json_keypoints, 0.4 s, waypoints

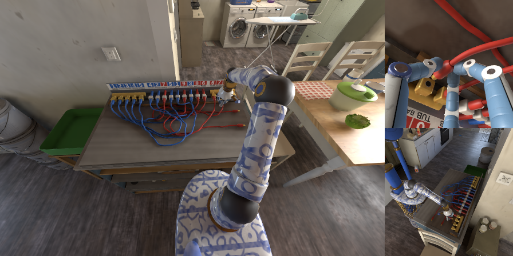R 660 -100 57, 27 -1 -96, -13 99 -4, 11, tips 0 -18 145, 8 10 142, -3 10 141. Base. Head -4 53. Camera 14 146 650, 60 -4 -80, -7 -100 0
{"arm": {"points": [628.3, -99.7, 172.8, 662.1, -115.8, 57.8, 658.1, -85.0, 56.5], "thumb": [0.0, -17.7, 144.6], "index": [7.8, 10.1, 142.0], "middle": [-2.7, 9.8, 140.7]}, "base": [0.0, 0.0, 0.000], "head": [-0.070, 0.925]}

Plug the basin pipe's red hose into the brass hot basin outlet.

{"arm": {"points": [649.5, -98.2, 174.7, 682.9, -118.9, 59.6, 677.6, -78.7, 58.0], "thumb": [0.0, 11.8, 126.3], "index": [-18.3, -10.8, 117.8], "middle": [18.5, -11.0, 118.5]}}
